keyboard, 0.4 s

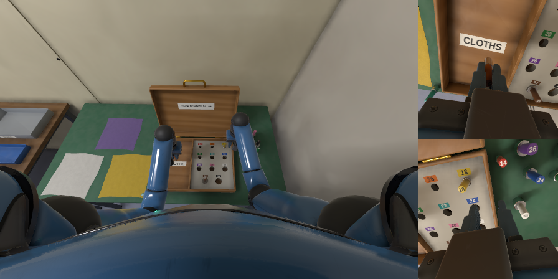R 135 757 398, 0 100 0, 100 0 -1, 32. L -181 741 321, -1 100 0, 100 1 0, 12. Base. Head 0 60. Camera 874, 0 87 50, 100 0 0

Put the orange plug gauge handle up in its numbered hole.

R> d28 s22 z3 L> d75 w40 x12
